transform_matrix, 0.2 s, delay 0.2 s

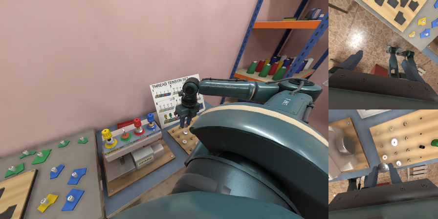R 255 -451 939, 0 1 -100, -35 -94 -1, 31. L 323 329 1113, 0 0 -100, 0 -100 0, 110. Base. Head -51 37. Camera 84 -68 1340, 50 -62 -60, -78 -63 0
right matrix: 0.938 -0.347 -0.004 0.255 -0.347 -0.938 0.011 -0.451 -0.008 -0.009 -1.000 0.939; gripper: 0.031
left matrix: 1.000 0.000 0.002 0.323 0.000 -1.000 0.000 0.329 0.002 0.000 -1.000 1.113; gripper: 0.110
base: 0.000 0.000 0.000
head: -0.890 0.647

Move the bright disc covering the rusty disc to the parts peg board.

right matrix: 0.938 -0.348 -0.002 0.225 -0.348 -0.938 0.008 -0.502 -0.005 -0.007 -1.000 0.856; gripper: 0.025
left matrix: 1.000 0.000 0.001 0.323 0.000 -1.000 0.000 0.329 0.001 0.000 -1.000 1.112
head: -0.888 0.647
